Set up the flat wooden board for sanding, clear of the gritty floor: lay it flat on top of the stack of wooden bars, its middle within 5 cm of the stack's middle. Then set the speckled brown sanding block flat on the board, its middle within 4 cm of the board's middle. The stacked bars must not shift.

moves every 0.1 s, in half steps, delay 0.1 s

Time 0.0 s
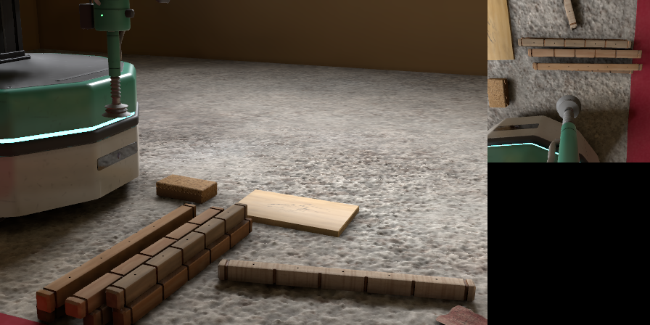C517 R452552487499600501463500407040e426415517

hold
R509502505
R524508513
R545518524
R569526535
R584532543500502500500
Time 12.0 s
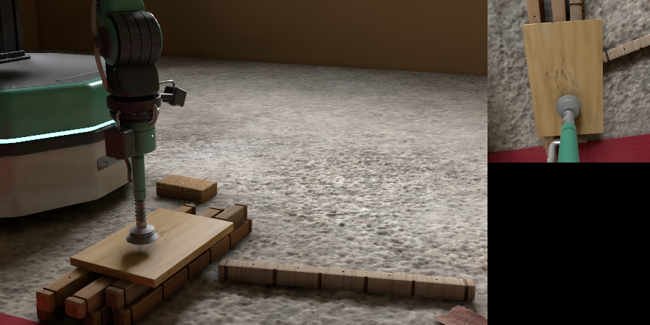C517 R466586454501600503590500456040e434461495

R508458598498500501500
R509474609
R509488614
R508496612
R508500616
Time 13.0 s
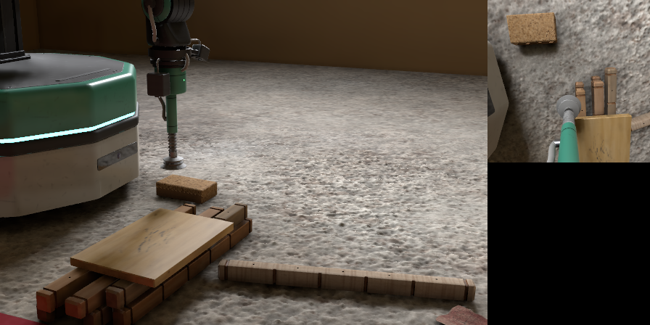C517 R471579510500600500590500456040e446436523

R508502616
R509508614500500500500
R506518611
R504532603
R504544585
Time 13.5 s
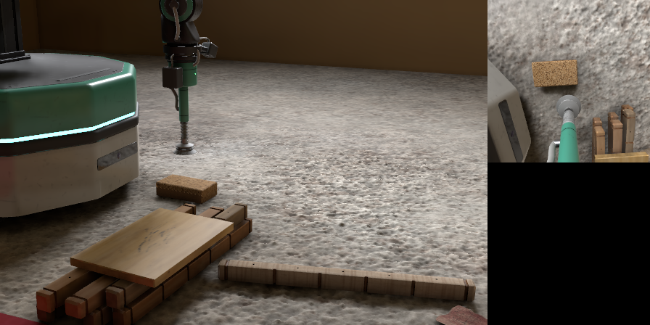C517 R473581540500600499590500456040e453435542

R506548562
R502540537
R500528518
R501512506
hold
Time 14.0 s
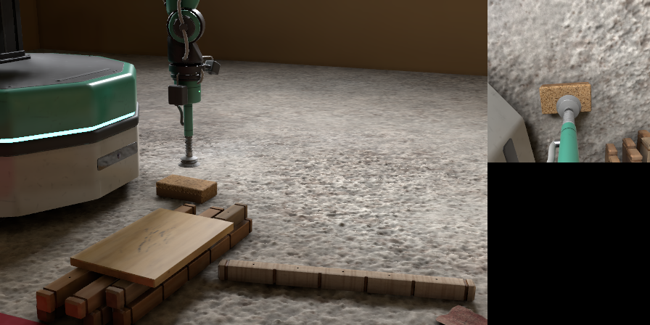C517 R473591551500600500590500456040e458444552

hold
hold
hold
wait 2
R499496498
hold
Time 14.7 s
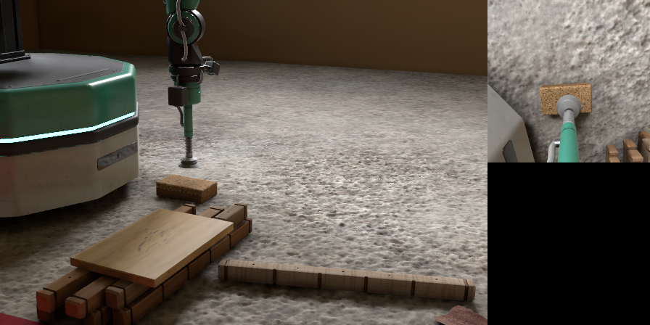C517 R474591551500600500590500456040e458445552

R500498500
hold
R500500500
R497512499
R493526499
R490538498
R493542499
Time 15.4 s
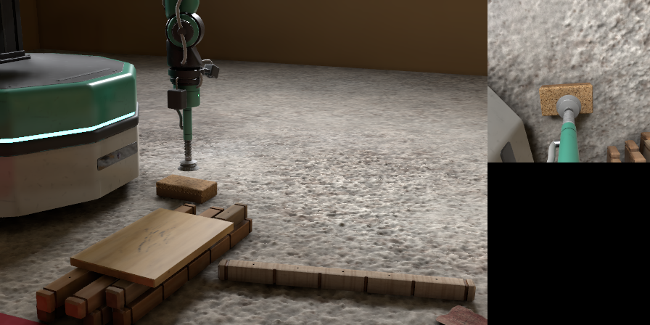C517 R473594551500600500590500456040e458447552

R497538499
R499530498500500500460
R500518500
R500510500
R500504500
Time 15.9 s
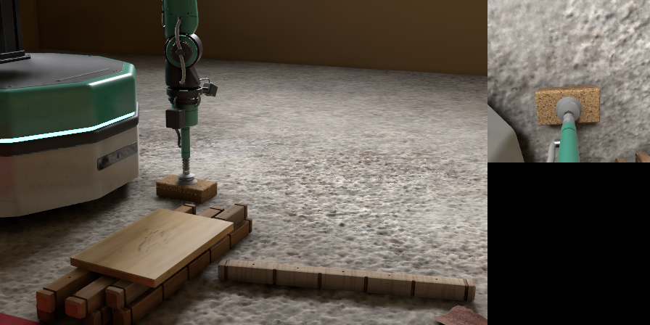C517 R472603551500600500590500456000e460455552

hold
hold
R500484500
R500460500
R501428497
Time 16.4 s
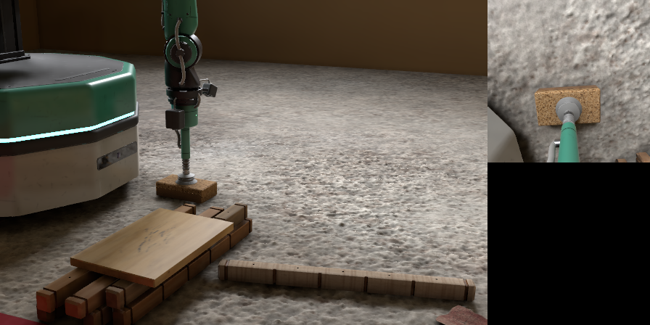C517 R472602551500600500590500456000e460455552

R499408489
R499402467
R499410443
R499438416
R500464395
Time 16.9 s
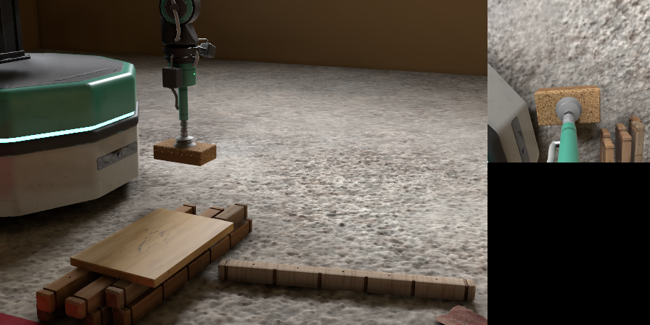C517 R472580545500600500590500456000e454434547

R499486385
R500496382
R499500380
R498502383
R500500382
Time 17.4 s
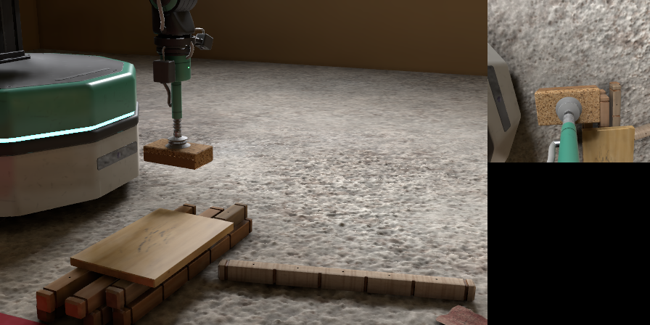C517 R471575516500600501590501456000e447432528

R498502383
R498500383
R496502384
R498506383
R497514385
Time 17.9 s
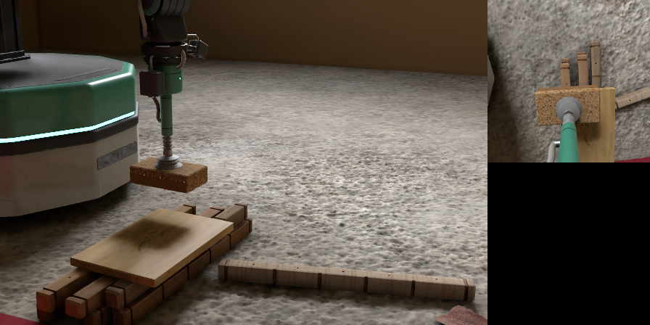C517 R471575486500600501590500456000e442438511

R496526402
R496536419
R500538451
R501532475497500499500
R501518493
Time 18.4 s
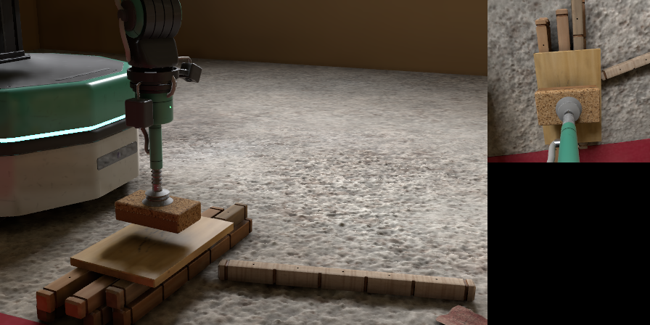C517 R470582463500600501590501456000e438452500

R501508497
hold
hold
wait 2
R500502500
R500504500
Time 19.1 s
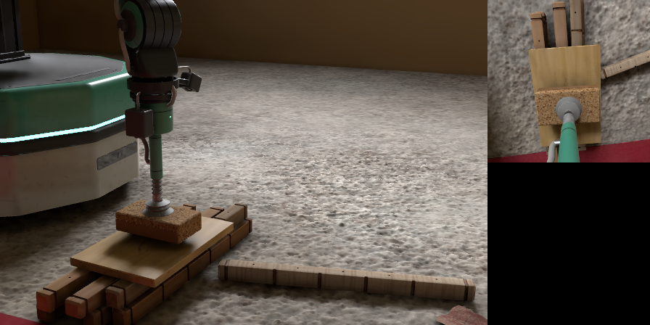C517 R470584462500600500590500456000e439454500

hold
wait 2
R500504500
R500508500
R500510500
R500510500
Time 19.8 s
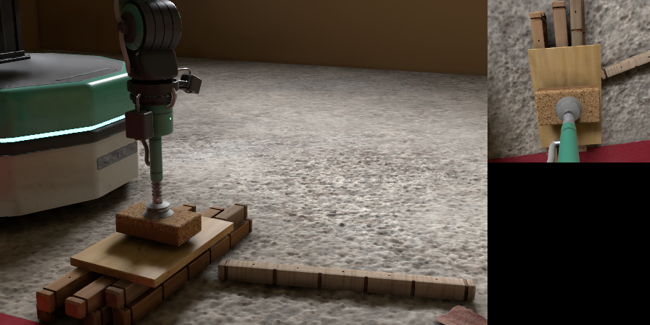C517 R470585462500600500590500456000e439455500

R500510500
R502510499
R502510499
R500510500
R500500500
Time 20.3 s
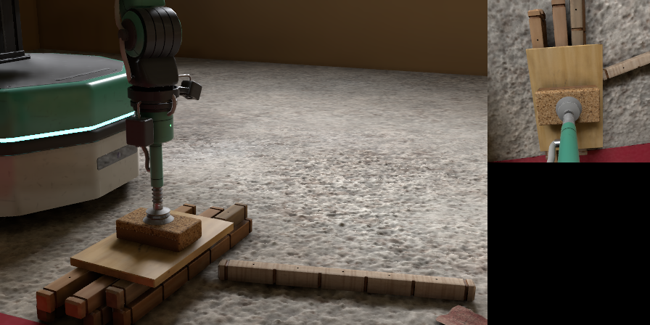C517 R470587462500600500590500456000e439457500

hold
hold
R500502500
hold
hold
R500502500500500500530
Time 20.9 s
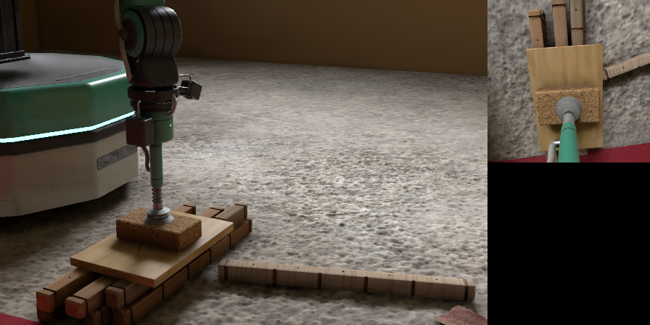C517 R470587462500600500590500456000e439456500

hold
hold
hold
hold
R500498500
hold
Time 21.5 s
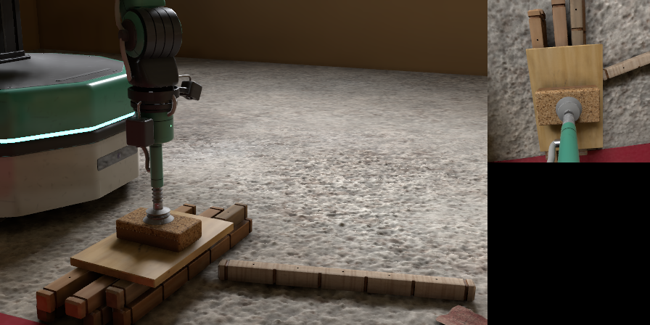C517 R470587462500600500590500456040e439456500

R500496500
R500488500
R498472501
R496452504
R487428515
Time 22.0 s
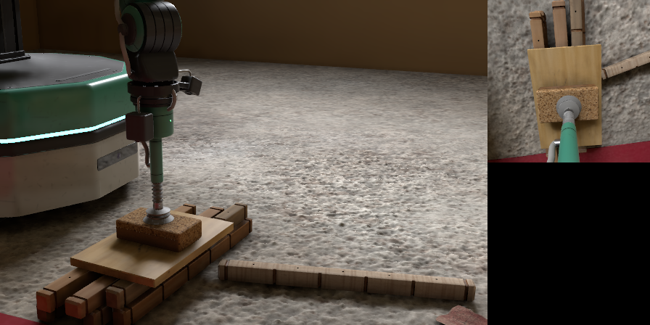C517 R470584462500600500590500456040e438453500

R481414525
R474420533
R470436535
R476456528
R486472516
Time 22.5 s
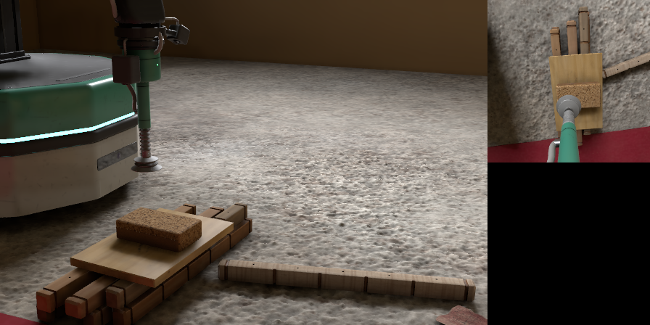C517 R465566468501600499590499456040e434434506

R493488508
hold
hold
hold
hold
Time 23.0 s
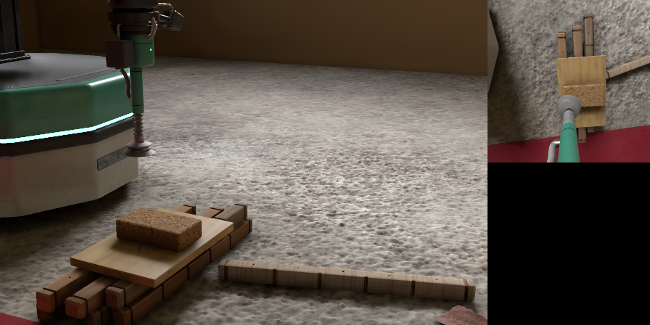C517 R463562471500600500590500456040e433430507

hold
R500496500
hold
hold
hold
hold
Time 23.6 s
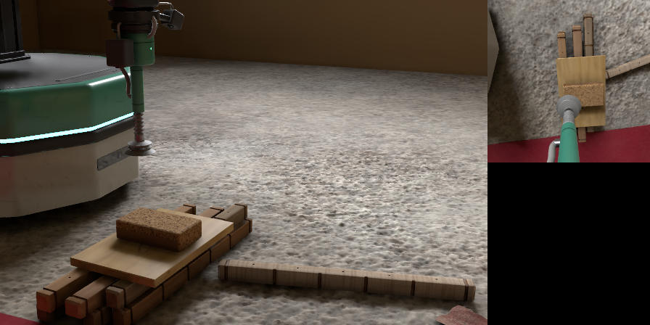C517 R463562470500600500590500456040e433430507

hold
hold
hold
hold
hold
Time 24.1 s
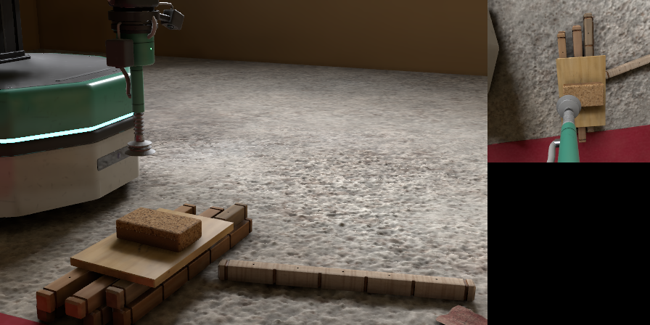C517 R463562470500600500590500456040e433430507

done
